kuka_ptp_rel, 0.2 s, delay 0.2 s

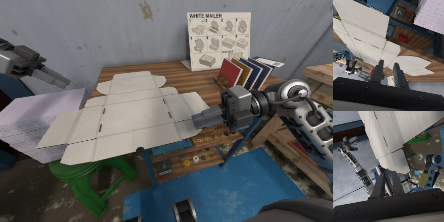R joints -5 51 20 138 -65 73 -124, 297 -157 888, 16 91 -37, -15 -35 -92, 18. L joints 100 45 -90 58 137 -92 116, 537 224 934, -7 -71 -70, 98 6 -16, 25. Torso joints 232. Base. Head -15 42. Camera 121 -22 1112, 72 -19 -67, -26 -97 0

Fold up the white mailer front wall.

R: PTP_REL {A1 -7.69, A2 -9.17, A3 -1.72, A4 0.51, A5 -0.16, A6 -0.47, A7 -7.58}
R: GRIP(24.0)
L: PTP_REL {A1 -2.72, A2 -0.75, A3 1.94, A4 -3.39, A5 3.84, A6 -1.16, A7 -0.75}
L: GRIP(31.0)
